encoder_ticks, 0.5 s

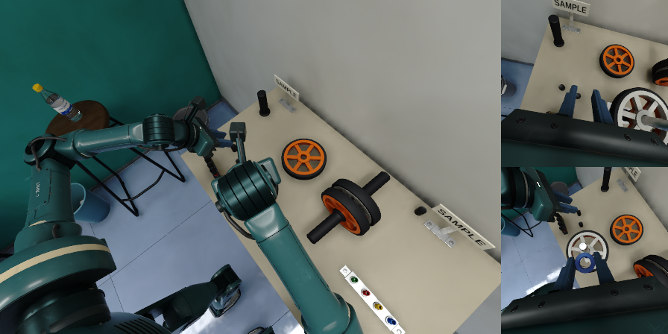R joints 82 -7 -60 83 -109 90 10, 431 183 288, 15 48 -87, 96 -29 0, 34. L joints 34 82 -32 124 -116 67 40, 466 366 184, 60 -1 -80, -2 -100 0, 27. Torso joints 379. Base. Camera 379 -30 748, 14 43 -89, 79 -59 -16
2985,1972,1370,2994,812,3074,2157,34,2439,2986,1687,3454,725,2807,2502,27,379,0,0,2048

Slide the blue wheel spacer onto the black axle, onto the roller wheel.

2984,1919,1343,2912,790,3035,2138,0,2440,2985,1687,3454,725,2808,2502,27,379,0,0,2048
